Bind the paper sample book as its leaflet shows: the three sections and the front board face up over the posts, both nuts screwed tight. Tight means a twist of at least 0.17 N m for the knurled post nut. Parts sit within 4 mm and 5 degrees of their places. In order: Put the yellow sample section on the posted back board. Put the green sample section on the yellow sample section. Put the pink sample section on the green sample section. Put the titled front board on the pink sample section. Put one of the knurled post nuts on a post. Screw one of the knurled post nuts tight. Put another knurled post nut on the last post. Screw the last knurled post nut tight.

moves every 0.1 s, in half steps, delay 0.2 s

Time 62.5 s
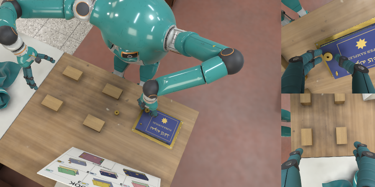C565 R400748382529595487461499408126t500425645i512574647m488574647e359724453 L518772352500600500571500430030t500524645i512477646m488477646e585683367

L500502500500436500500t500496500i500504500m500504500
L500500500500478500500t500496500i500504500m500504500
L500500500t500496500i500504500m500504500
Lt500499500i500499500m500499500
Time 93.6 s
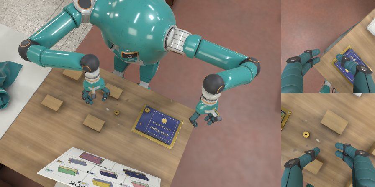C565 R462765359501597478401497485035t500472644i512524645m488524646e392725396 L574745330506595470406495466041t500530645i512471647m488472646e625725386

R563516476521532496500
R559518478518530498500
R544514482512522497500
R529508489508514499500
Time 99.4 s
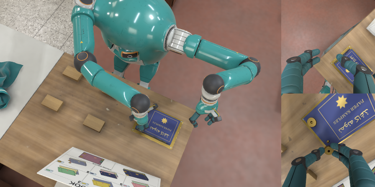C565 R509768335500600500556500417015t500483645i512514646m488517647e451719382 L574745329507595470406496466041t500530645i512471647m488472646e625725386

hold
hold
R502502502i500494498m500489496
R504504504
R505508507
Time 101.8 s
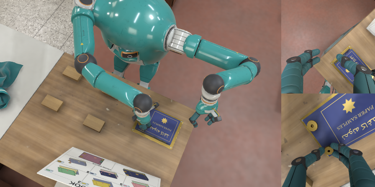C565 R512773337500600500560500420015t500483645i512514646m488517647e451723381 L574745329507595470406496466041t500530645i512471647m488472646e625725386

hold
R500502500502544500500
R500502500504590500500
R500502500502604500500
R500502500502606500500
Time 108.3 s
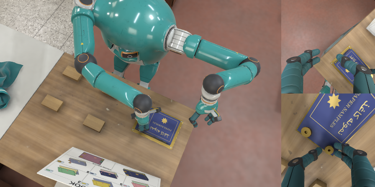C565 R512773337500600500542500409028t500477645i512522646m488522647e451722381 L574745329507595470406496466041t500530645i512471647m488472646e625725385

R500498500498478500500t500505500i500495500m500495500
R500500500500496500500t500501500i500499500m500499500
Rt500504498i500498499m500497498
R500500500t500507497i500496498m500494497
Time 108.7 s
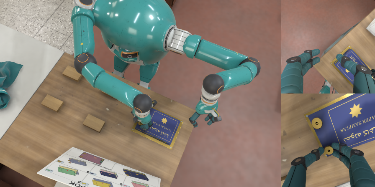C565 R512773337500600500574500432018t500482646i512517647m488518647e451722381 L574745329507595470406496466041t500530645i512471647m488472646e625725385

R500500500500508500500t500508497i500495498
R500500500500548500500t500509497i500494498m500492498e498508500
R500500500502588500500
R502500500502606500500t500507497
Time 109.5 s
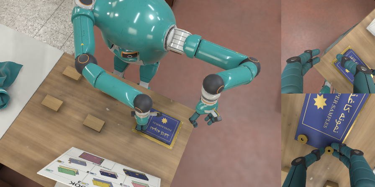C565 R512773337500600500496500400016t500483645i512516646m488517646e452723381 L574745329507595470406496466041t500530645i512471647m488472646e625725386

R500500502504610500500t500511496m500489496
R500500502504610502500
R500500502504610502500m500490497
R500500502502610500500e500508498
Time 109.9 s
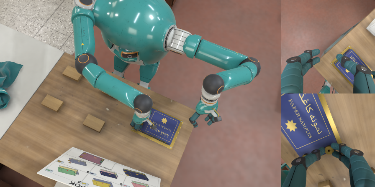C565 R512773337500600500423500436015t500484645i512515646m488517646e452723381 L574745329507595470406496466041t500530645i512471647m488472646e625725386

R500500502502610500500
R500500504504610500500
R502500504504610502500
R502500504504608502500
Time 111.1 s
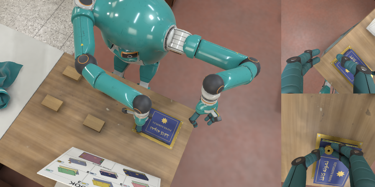C565 R511774337500600499525501597015t500483645i512515646m488516646e451723381 L574745329507595470406496466041t500530645i512471647m488472646e625725386

R502500502502610500500
R502500502502610500500
R502500502502610500500t500509497i500495499m500493498
R502500502502610502500t500503499i500498499m500498499
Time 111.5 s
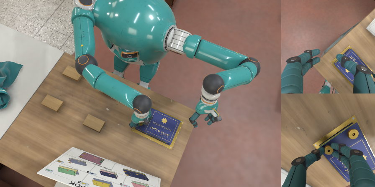C565 R511774337500600500589500546015t500483645i512515646m488516646e452725381 L574745329507595470406496466041t500530645i512471647m488472646e624725385

R502500502502602502500t500499500i500501500m500501500
R500500500502564500500t500498500i500502500m500502500
R500500500t500497500i500503500m500503500
R500500500500504500500t500496500i500504500m500504500
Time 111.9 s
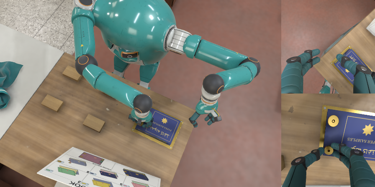C565 R512773337499600500596500472018t500482645i512516646m488518647e452725381 L574745329507595470406496466041t500530645i512471647m488472646e625725385

Rt500495500i500506500m500504500
hold
R500500500500492500500m500502500
R500500500500452498500
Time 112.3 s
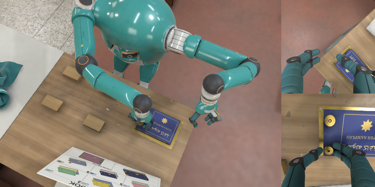C565 R512774337500600500595500468027t500477645i512521646m488522647e452725381 L574745329507595470406496466041t500530645i512471647m488472646e625725385

R500500498498412498500i500501501
R498498498498394500500
R500498498498390500500
R502500500498390498500
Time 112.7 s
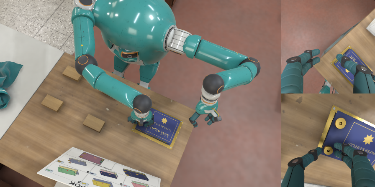C565 R512774337500600500599500512030t500476645i512523646m488523647e451725381 L574745329507595470406496466041t500530645i512471647m488472646e625725385

R500500500498390498500
R500498498498390498500
R502498498496392498500
R502500500496390500500
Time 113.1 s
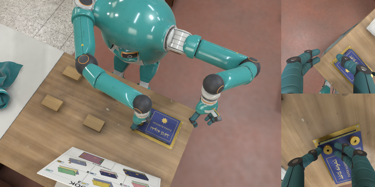C565 R512773337500600500557500582031t500476645i512523647m488523647e452724381 L574745329507595470406496466041t500530645i512471647m488472646e625725385

R500500500498390500500
R502500500498390500500
R502500502498390498500
R502500502498390498500
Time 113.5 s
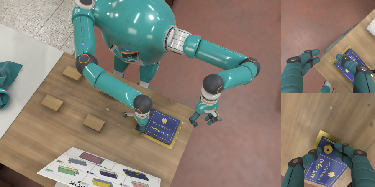C565 R512773337500600500477500597031t500476645i512523647m488523647e452723381 L574745329507595470406496466041t500530645i512471647m488472646e625725385

R500500500498390498500
R500500500498390500500
R500500502496392500500
R502500502498390498500
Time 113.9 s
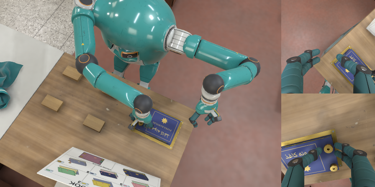C565 R512773337500600501412500548031t500476645i512523647m488523647e452723381 L574745329507595470406496466041t500530645i512471647m488472646e625725385

R500500500498390498500
R500500500498390498500
R498500502498390498500
R500500502498390498500
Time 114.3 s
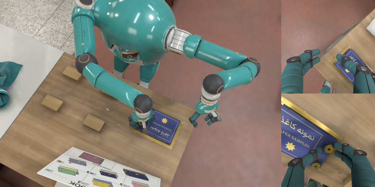C565 R512773337500600500405500467031t500476645i512523647m488523647e452722381 L574745329507595470406496466041t500530645i512471647m488472646e625725385

R500500500498390500500
R500500500496390500500
R498500500498390498500
R498502500498392498500
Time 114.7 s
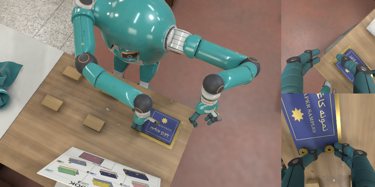C565 R512773338499600500461500408031t500476645i512523647m488523647e452722381 L574745329507595470406496466041t500530645i512471647m488472646e625725385

R500502500498392498500t500504500i500495500m500496500
R498502500498390500500t500505500i500494500m500495500
R498500500498398500500i500494500m500495500
R500500500498436500500t500505500i500494500m500495500
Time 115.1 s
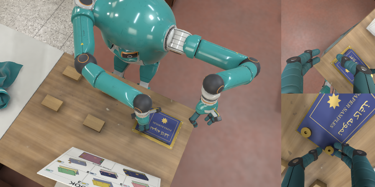C565 R512773338500600500542500409027t500478645i512521647m488522647e451722381 L574745329507595470406496466041t500530645i512471647m488472646e625725385

Rt500501500i500499500m500499500
R500500500500496500500t500503499i500497499m500497499
Rt500506498i500495498m500495498
Rt500508497i500493497m500494497
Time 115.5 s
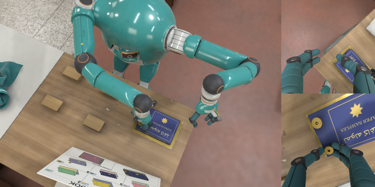C565 R512774337500600500574500432019t500482645i512517647m488518647e451722381 L574745329507595470406496466041t500530645i512471647m488472646e625725385

R500500502500508500500t500509497i500492497m500492497
R500500502502548500500m500492498
R500500500502588500500e500508500
R502500500502606502500t500508497i500492498m500491498
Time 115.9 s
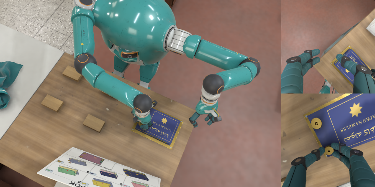C565 R512774338500600500569500427016t500484645i512515646m488517646e451722381 L574745329507595470406496466041t500530645i512471647m488472646e625725385

R500500500502610502500t500509496i500492497m500491497
R500500502502610500500t500510496i500491497m500490496
R500500502502610500500t500511496m500489496
R500500500504610500500
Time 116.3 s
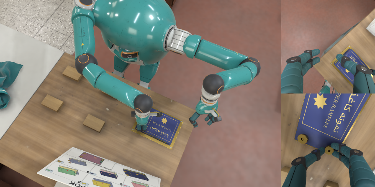C565 R512774337500600500496500400016t500484645i512515646m488517647e452723381 L574745329507595470406496466041t500530645i512471647m488472646e625725385

R500500502504610502500
R500500502502610502500
R500500502502610502500
R500500502502610500500
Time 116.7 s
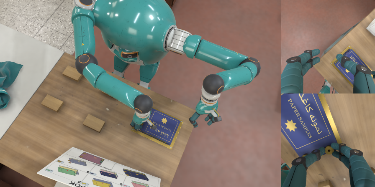C565 R512774337500600500423500436015t500484645i512515646m488517646e452723381 L574745329507595470406496466041t500530645i512471647m488472646e625725385

R500500504502610500500e496508500
R500500504504610500500
R500500504504610500500
R502500504504610500500m500491497
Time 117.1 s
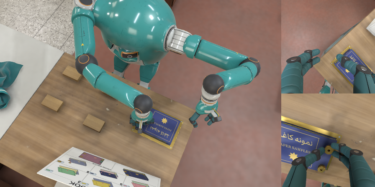C565 R512774337500600499401500515015t500483645i512515646m488516646e452723381 L574745329507595470406496466041t500530645i512471647m488472646e625725385

R502500504504608500500
R502500504502608502500
R502500504502610502500
R502500504504610500500
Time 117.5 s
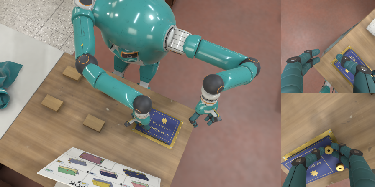C565 R512774336500600500445500583015t500483645i512515646m488516646e452724381 L574745329507595470406496466041t500530645i512471647m488472646e624725385

R502500504504610500500e498508502
R502500504502610500500
R502500504502608500500
R502500504502608500500
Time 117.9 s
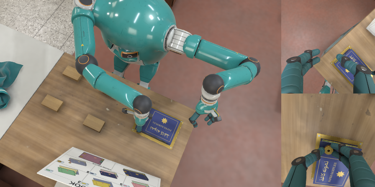C565 R511774337500600500525500597015t500483645i512514646m488516646e452724381 L574745329507595470406496466041t500530645i512471647m488472646e625725386

R502500502504610500500
R502500502504610500500
R502500502502610500500t500509496i500495498m500493498
R502500502502610502500t500503499i500498499m500498499
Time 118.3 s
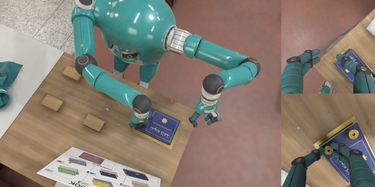C565 R511774337500600500589500546015t500483645i512514646m488516646e451725381 L574745329507595470406496466041t500530645i512471647m488472646e625725386

R502500502502602502500t500499500i500501500m500501500e504510500
R502500502502564500500t500498500i500502500m500502500
Rt500497500i500503500m500503500
R500500500500504500500t500496500i500504500m500504500
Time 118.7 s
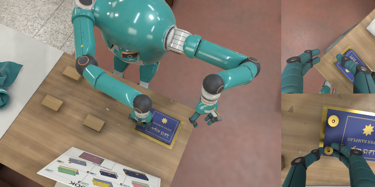C565 R512774337500600500596500472018t500481645i512515646m488518647e452725381 L574745329507595470406496466041t500530645i512471647m488472646e625725386

Rt500495500i500507500m500505500
hold
Rm500502500
R500500500500492500500
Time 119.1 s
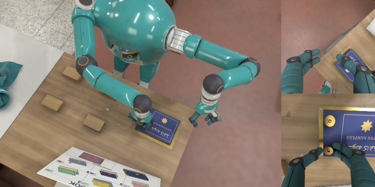C565 R512774337500600500595500468027t500477645i512520646m488522647e452726381 L574745329507595470406496466041t500530645i512471647m488472646e625725385

R500500500498452500500
R500500498498412498500
R498498498498394498500
R498498498498392500500
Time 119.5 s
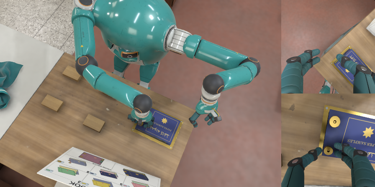C565 R512774337500600500600500492031t500475645i512523646m488523647e452726381 L574745329507595470406496466041t500530645i512471647m488472646e625725385

R500500498498390500500
R502500500498390498500
R502498500498390498500
R500498498498390498500
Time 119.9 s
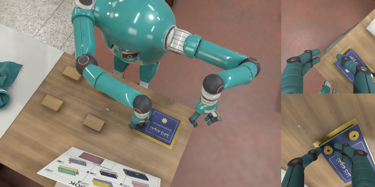C565 R512774337500600500573500568031t500475645i512523646m488523647e452725381 L574745329507595470406496466041t500530645i512471647m488472646e625725385

R502500500496390500500
R502500500496390500500
R500500500498390498500
R502500500498390498500
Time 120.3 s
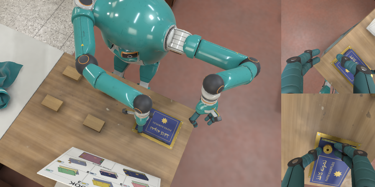C565 R512773337500600500498500600031t500475645i512523646m488523647e452724381 L574745329507595470406496466041t500530645i512471647m488472646e625725385

R502500500498390500500
R502500502498390500500
R500500502498392498500
R500500500498392498500
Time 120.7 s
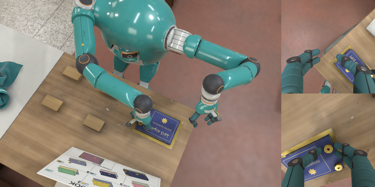C565 R512773337500600500424500565031t500475645i512523646m488523647e452723381 L574745329507595470406496466041t500530645i512471647m488472646e625725385

R500500500498390498500
R500500502498390498500
R500500502496390500500
R500500502496390500500
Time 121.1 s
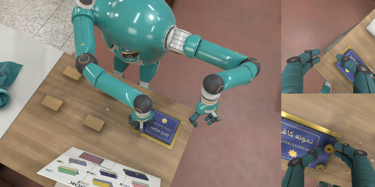C565 R512773337500600501401500488031t500475645i512523646m488523647e452723381 L574745329507595470406496466041t500530645i512471647m488472646e625725385

R498500500498390498500
R498500500498390498500
R498500500498392500500
R500502500498390500500
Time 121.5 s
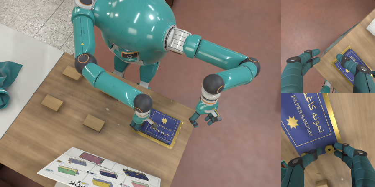C565 R512773338500600500443500418031t500475645i512523646m488523647e451723381 L574745329507595470406496466041t500530645i512471647m488472646e625725385

R500502500498390498500
R498500500498390498500t500504500i500496500m500496500
R498500500498390500500t500505500m500495500
R500500500498398500500i500496500m500495500
